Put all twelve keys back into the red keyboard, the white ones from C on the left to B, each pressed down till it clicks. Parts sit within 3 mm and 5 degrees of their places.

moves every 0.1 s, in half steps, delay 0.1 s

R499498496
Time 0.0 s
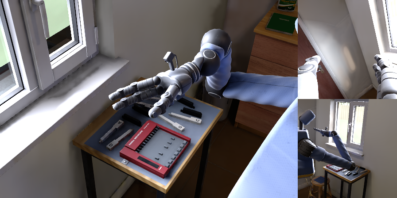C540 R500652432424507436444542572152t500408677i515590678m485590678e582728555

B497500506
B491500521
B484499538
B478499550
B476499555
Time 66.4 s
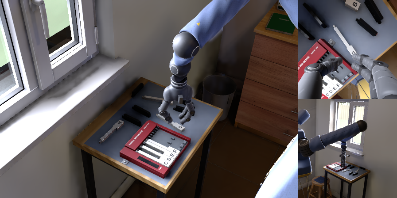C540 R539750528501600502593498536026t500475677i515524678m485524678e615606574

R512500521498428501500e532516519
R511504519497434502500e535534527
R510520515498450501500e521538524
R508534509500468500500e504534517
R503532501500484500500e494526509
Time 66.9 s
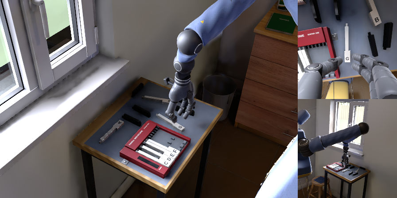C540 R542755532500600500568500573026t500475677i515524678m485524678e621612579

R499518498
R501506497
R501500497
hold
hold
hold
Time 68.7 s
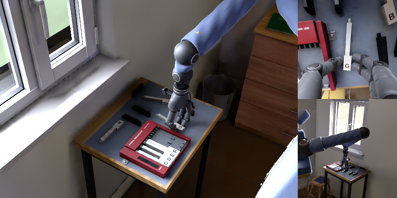C540 R541764532500600500567500574026t500475676i515524678m485524678e617620581

Rt500504500i500496500m500496500
Rt500505500
Ri500495500m500495500
Rt500505500i500495500m500495500
Rt500502500i500499500m500499500
Rt500506498i500497499m500497499
Rt500510496i500494497m500494497
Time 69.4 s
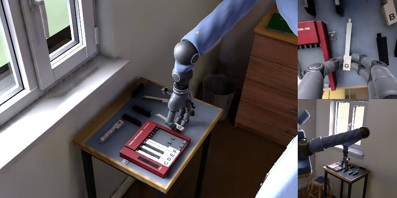C540 R541764532500600500567500575020t500478677i515520678m485520678e618621581

Rt500511495i500492497m500493497
Rt500511496i500492497m500492497
hold
hold
R502484499
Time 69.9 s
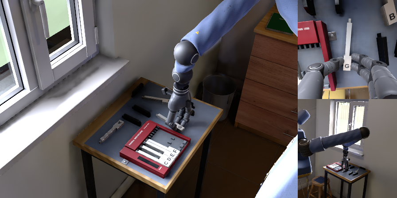C540 R541764532500600500567500574018t500480676i515520678m485520678e618621581

R502464496
R501432487
R496414473500496500500e512446482
R491436436499490496500
R487476400500484493500
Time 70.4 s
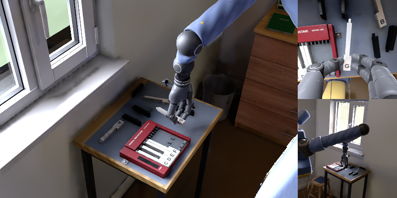C540 R540750526501600500564500577018t500480676i515520678m485520678e618610577

R482498384500482493500
R483504390498482494500e414498459
R491510412497486495500e431504467
R493516437498490497500
R496516466
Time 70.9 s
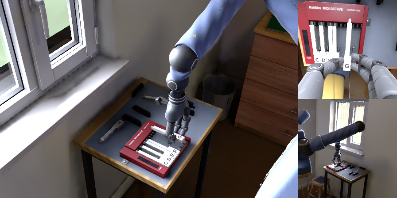C540 R537752501506600500553497585018t500480676i515520678m485520678e597610567

R498514487
R501508497
hold
hold
hold
hold
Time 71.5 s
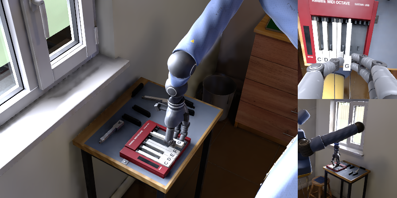C540 R537754500506600499552497585018t500480676i515520678m485520678e595611567

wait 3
R498498497499500498500
R498500497
R499502498498500497500
R497504499499500496500
R497506499
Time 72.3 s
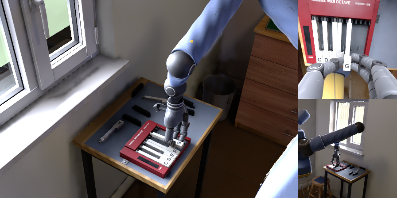C540 R536755500508600498552497585018t500480676i515520678m485520678e594613567

R498506497
hold
R498500497500500500500
R498498497498500497500
R497498499497500495500
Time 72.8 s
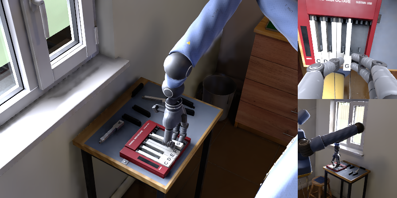C540 R536756500509600498552497585018t500480676i515520678m485520678e593614567

R497500499498500497500
R499502498
R501502497
hold
hold
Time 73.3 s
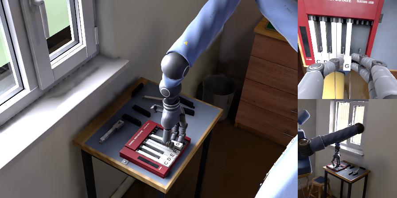C540 R535757500511599496552497585018t500480676i515520678m485520678e592614567

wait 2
Rt500505498i500496499m500496499
Rt500501500i500499500m500499500
Rt500498500i500501500m500501500
Rt500497500i500503500m500503500
Rt500496500i500503500m500503500
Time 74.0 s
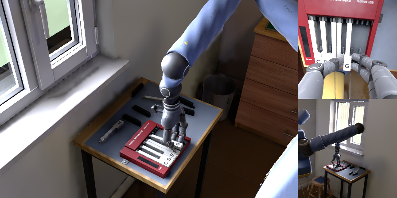C540 R535757500511599496552497585021t500478676i515522678m485522678e593614567

hold
hold
Rt500498500
hold
Rt500498500
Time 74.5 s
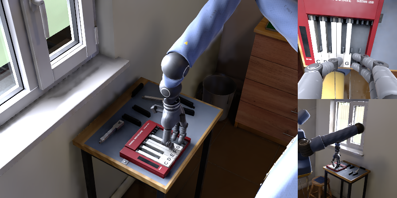C540 R535757500511599496552497585026t500476676i515524678m485524678e592615567

hold
Rt500499501
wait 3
R496488498498500501500
R490480500498500504500
R474482501496500512500
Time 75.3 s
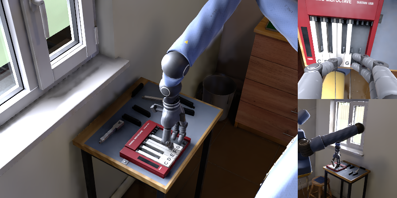C540 R534755500510599495552499585027t500474677i515524678m485524678e594614568

R460492501495502521500m500501500
R456502503491502523500i500501500
R461508503492502520500t500499500
R476518500495502513500e515526519
R489524498
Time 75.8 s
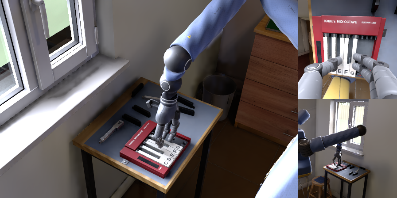C540 R524756501494599489552512584028t500474677i515524678m485524678e600619573

R498520497
R498520497m500502501
hold
Ri500503502m500503502
Ri500504503m500504503
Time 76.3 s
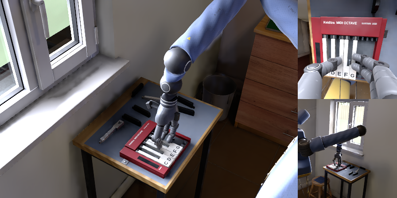C540 R525757502494599490553511584027t500473677i515523676m485523676e599619573

hold
R497514495i500505504m500506504
R498500497i500506504
R496482498497502502500m500506504
R481464511497518499500i500505502
